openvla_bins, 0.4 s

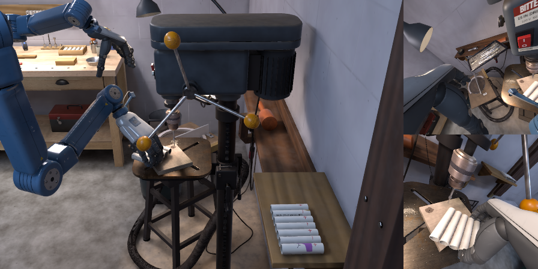R -224 84 1683, 6 84 54, 83 26 -50, 93, tips 21 12 177, 30 127 178, 6 125 178, -18 121 173, -39 125 155. L -359 -277 1740, 0 88 48, -70 34 -62, 136, tips 21 16 175, 30 -149 177, 6 -149 178, -18 -150 173, -40 -147 146. Camera 934, -1 -88 -48

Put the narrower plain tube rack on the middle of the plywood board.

169 128 138 126 128 128 145 128 128 128 128 128 128 128 128 128 128 128 128 128 128 128 129 128 128 128 128 128 255 128 128 128 128 128 128 128 128 128 128 128 128 128 128 128
